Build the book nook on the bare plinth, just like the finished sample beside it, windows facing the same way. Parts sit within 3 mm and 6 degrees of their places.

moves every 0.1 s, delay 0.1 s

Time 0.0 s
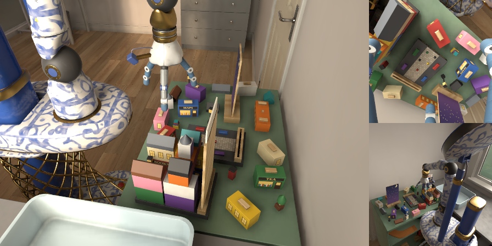C540 R482599409500600500509500600142t500418647i571541647m429541647e409506430

hold
R501502503500497500500t500506500i495497500m505497500
R502506508500493500500t500512500i490494500m510494500
R504514516500485500500t500511500i490494500m510494500
R505523523500476500500t500509499i491495499m509495499
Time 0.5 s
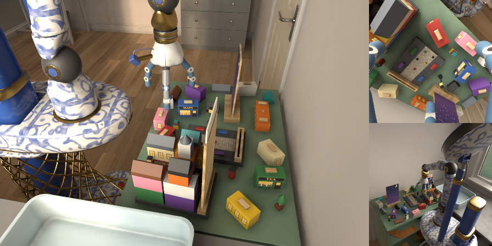C540 R483604414500600499493501600123t500430647i560535647m440535647e410506431

R506531528500468500500t500506500i491495500m509495500
R506536530500463500500t500505500i490495500m510495500
R506538529500461500500t500506500i490494500m510494500
R505540528500460500500t500507500i490494500m510494500
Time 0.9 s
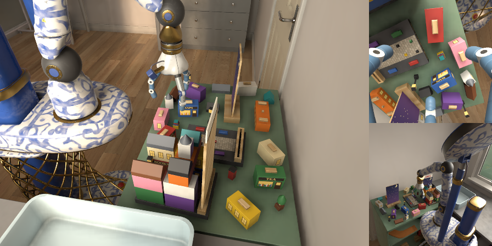C540 R486619426499600499442501581100t500438647i549528647m451528647e419508431

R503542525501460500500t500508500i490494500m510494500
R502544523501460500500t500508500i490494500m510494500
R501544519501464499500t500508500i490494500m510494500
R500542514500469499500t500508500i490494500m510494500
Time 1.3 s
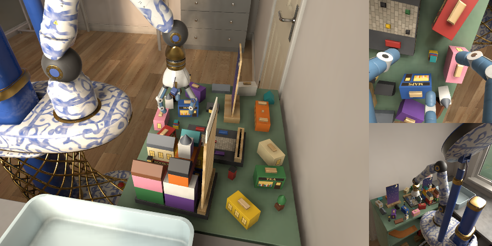C540 R487636435499600499410500543079t500447647i538522647m462522647e433512431

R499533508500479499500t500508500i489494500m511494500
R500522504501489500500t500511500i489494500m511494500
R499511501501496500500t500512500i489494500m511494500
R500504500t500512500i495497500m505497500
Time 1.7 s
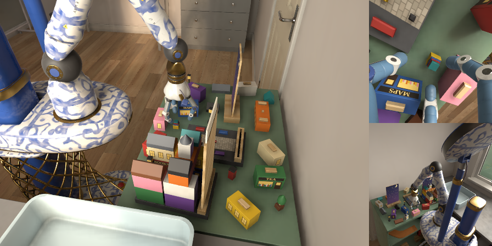C540 R487647437499600500403499523051t500459647i526515647m474515647e442517431

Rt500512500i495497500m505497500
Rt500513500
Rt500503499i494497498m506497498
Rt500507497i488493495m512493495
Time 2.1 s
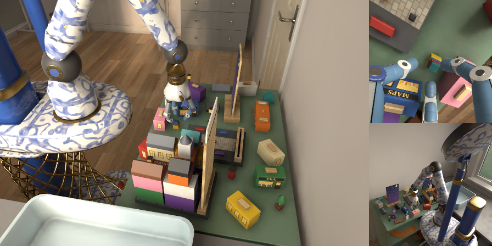C540 R487647437500600500403500523032t500472646i519511646m481511646e442517431

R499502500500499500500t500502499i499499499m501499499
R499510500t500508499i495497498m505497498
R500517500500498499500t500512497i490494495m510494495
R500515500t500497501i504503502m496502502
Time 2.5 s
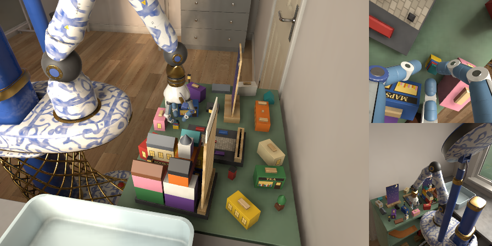C540 R487651437500600500402500521016t500481644i512507643m488507643e445518431

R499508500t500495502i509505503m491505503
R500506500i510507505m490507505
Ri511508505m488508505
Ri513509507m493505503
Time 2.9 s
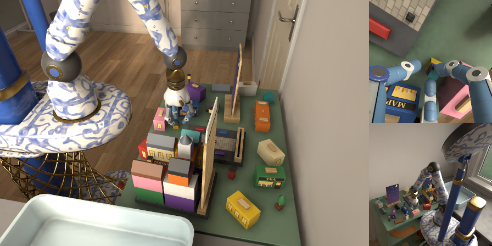C540 R487652437500600500402500521026t500476646i513507642m479512647e446519431

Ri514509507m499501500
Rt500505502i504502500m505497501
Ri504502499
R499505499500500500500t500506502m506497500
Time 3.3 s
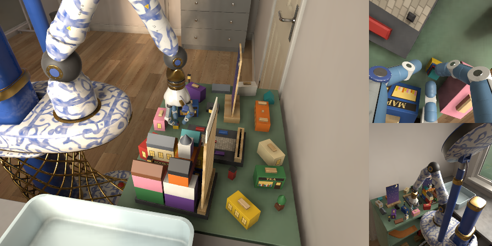C540 R487652437500600500402500521023t500480648i514508639m481511648e446519431

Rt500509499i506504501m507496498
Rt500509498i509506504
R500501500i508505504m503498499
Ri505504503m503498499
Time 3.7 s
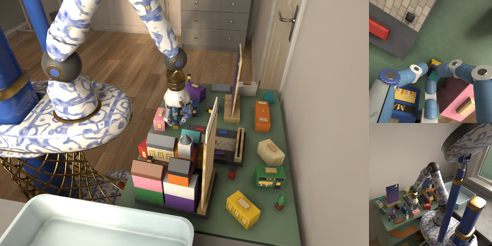C540 R487653437500600499402500521017t500489647i520511641m486508647e446519431

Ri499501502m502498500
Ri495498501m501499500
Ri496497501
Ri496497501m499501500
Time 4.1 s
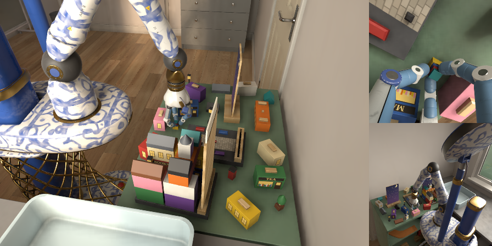C540 R487653437500600500402500521014t500490647i517510642m487507647e447520431

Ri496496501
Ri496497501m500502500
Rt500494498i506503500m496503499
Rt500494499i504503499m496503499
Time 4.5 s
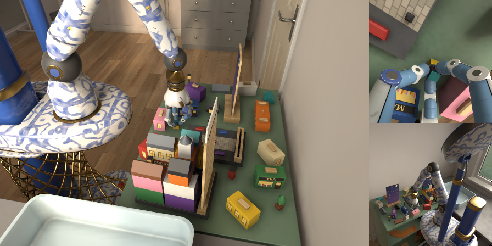C540 R487653437500600500402500521019t500487645i518509644m484509646e447519431

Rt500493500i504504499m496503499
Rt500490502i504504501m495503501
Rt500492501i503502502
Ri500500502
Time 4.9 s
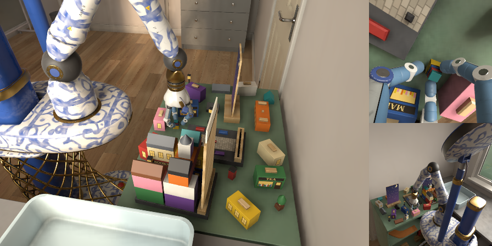C540 R487653437500600500402500521033t500476647i522513644m479512647e447520431

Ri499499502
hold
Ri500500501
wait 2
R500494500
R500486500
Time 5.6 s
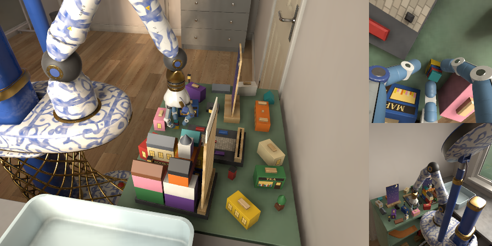C540 R487652437500600500402500521034t500476647i522512646m478513647e446519431

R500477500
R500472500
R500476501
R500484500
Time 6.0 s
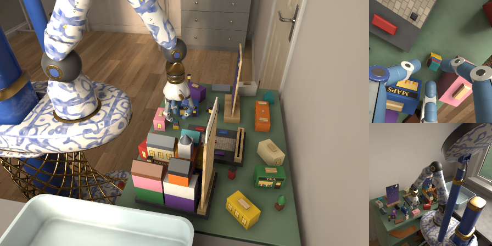C540 R487642437501600499402501521034t500476647i522512646m478513647e438514430

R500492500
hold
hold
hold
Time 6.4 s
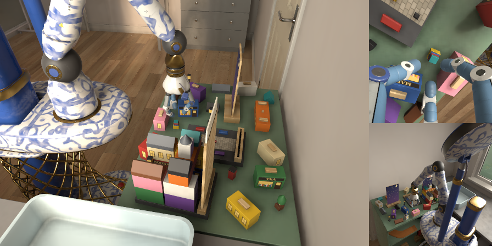C540 R487640437500600500402500521034t500476647i522512646m478513647e436514430

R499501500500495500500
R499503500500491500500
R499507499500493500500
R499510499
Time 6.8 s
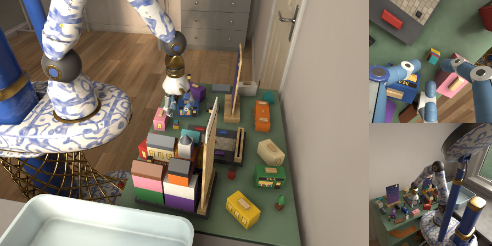C540 R486641437500600500401500512034t500476647i522512646m478513647e437514430

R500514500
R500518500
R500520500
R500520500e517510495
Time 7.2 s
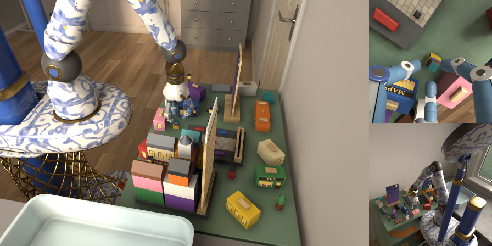C540 R486649437500600500401500512034t500476647i522512646m478513647e443517430

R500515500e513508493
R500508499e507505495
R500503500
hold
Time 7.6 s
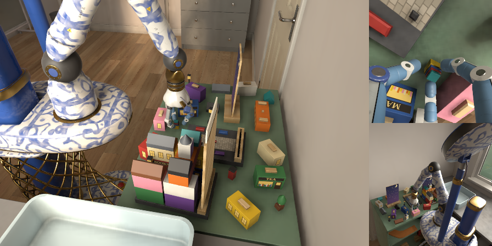C540 R486653437500600500401500512034t500476647i522512646m478513647e447520427

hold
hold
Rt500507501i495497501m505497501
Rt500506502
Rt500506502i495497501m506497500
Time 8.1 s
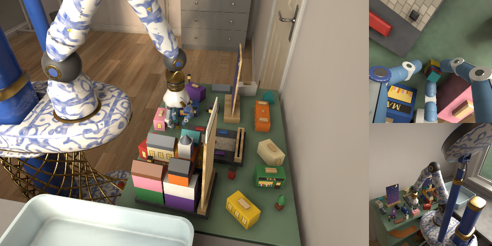C540 R486653437500600500401500512024t500481648i518510647m482510648e447520428

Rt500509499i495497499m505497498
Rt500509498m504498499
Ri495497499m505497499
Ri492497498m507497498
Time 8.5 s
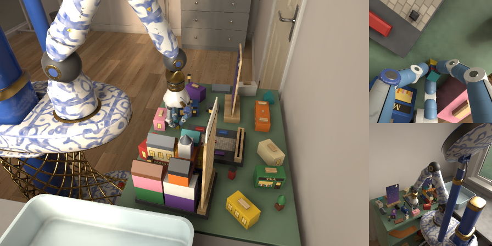C540 R486653437500600500401501512016t500489647i516509647m484509648e447520428

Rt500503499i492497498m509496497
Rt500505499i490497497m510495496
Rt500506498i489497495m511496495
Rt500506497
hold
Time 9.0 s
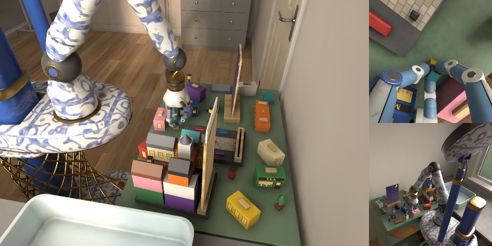C540 R487653437500600499401501512013t500490647i515508648m485507647e447520428

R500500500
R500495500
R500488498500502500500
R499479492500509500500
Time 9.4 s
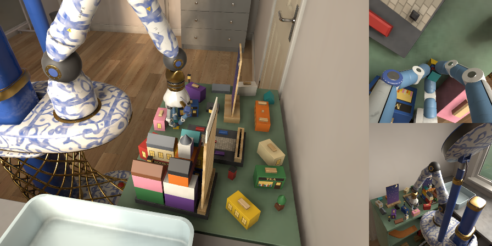C540 R487651437501600499401501513011t500492646i514508647m486507647e445519427

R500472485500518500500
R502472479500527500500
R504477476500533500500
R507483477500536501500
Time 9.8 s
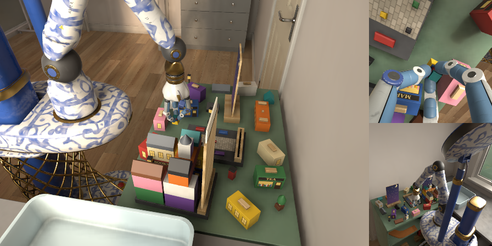C540 R487641430501600500409501542011t500492646i514508647m486507647e435514426

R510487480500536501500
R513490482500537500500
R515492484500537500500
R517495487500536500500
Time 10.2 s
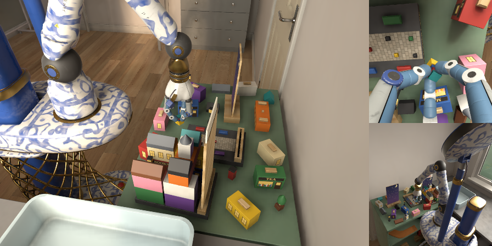C540 R492635421500600500450500587011t500492646i514508647m486507647e435514426

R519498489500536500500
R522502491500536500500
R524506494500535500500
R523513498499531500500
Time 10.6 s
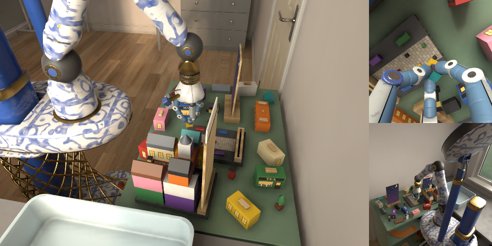C540 R501636416500600500501500600011t500492646i514508647m486507647e442517426

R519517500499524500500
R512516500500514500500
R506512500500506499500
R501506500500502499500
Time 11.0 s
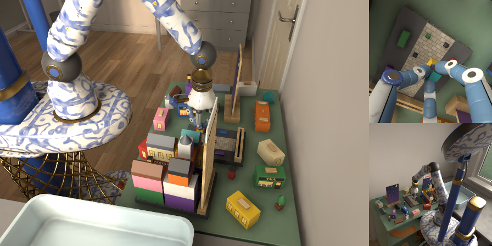C540 R507642416499600500524500597011t500492646i514508647m486507647e450522427

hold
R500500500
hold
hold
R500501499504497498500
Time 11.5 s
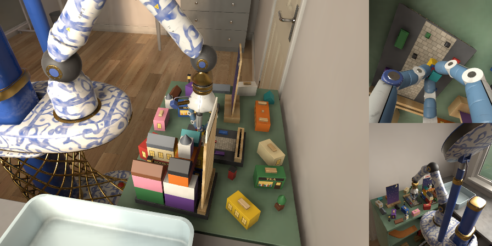C540 R507643416500600500525500597011t500492646i514508647m486507647e450522427

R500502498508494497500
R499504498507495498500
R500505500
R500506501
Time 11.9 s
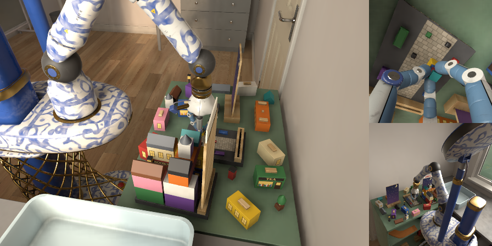C540 R507644416503600508519492598011t500492646i514508647m486507647e450523422

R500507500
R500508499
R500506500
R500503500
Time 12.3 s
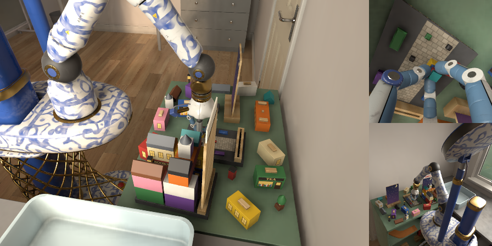C540 R507647416503600508519492598011t500492646i514508647m486507647e452524421

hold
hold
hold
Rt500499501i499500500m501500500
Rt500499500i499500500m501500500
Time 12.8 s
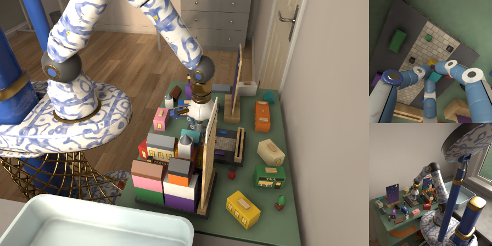C540 R507648416503600508519492598011t500492646i514508647m486507647e452524421

Ri501500500m499500500
Rt500499499i501501499m499501499
Rt500498499i502501499m498501499
Rt500497500i502502500m498502500
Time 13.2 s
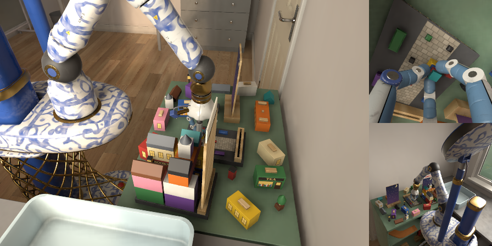C540 R507648416503600508519492598015t500490645i516509647m484508647e452524421

Rt500489501i506504500m494504500
Ri504503500m497503500
Rt500492501i501501500m499501500
hold
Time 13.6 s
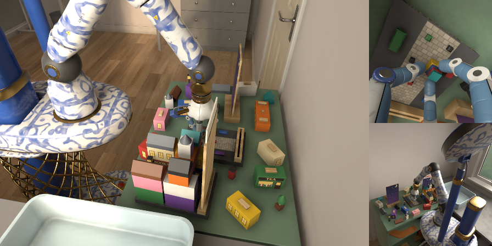C540 R507648416503600508519492598028t500480646i520512647m480511647e452524421

hold
hold
R500494500t500498500i500500499m500501500
R501486502
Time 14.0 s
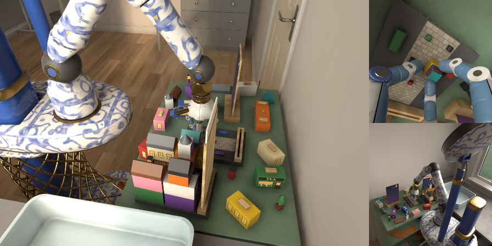C540 R507646416503600508519492598029t500478647i519511647m481511647e451524421

R504477511499504500500i501500500
R508473522498508501500e490491523
R513475535496512502500
R517479544496515502500m500500499
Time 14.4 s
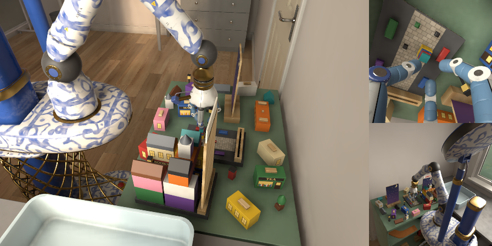C540 R510636425502600505530495595030t500477647i520511647m480512647e448520430

R516489543496515502500
R514499537497514502500
R509506524498509501500
R505509512499504500500
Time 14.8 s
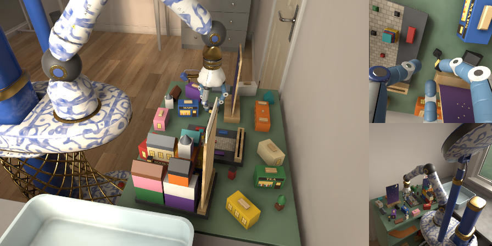C540 R517635440500600499547501588030t500477647i520511647m481511646e451523439

R501506504500502500500
hold
hold
hold
R501511500
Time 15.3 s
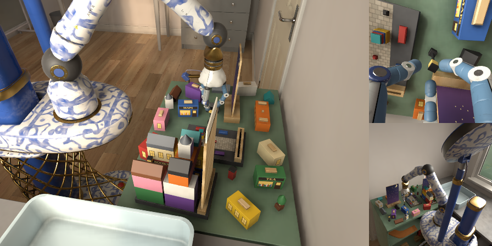C540 R517636441500600499549501587030t500477647i520511647m481512646e452524440

R501521500501501500500
R500518500
R499509499
R499503500
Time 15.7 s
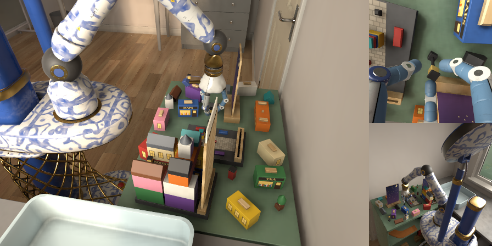C540 R517643441500600500550500587030t500477647i520511647m481512646e455527440

hold
hold
R500500500
Rt500507501i495498501m504497501
Rt500506502
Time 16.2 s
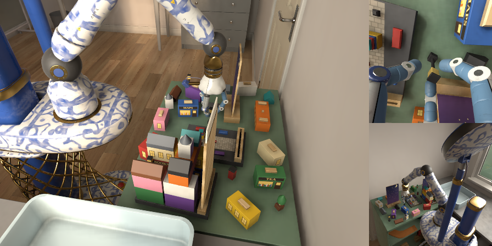C540 R517643441500600500550500587025t500480648i518511648m482510647e456527440

Rt500506502i494497500m505497501
Rt500509499i494497499m505497499
Rt500509498
Rt500507498
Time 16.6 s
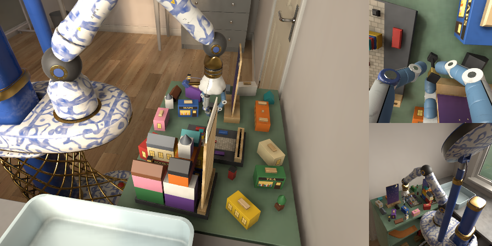C540 R517643441500600500550500587011t500490647i513508647m486507647e456527440

Ri497498499m504498499
Ri496497498m506498499
Rt500503499i495496497m507498498
Ri494497497m508497498
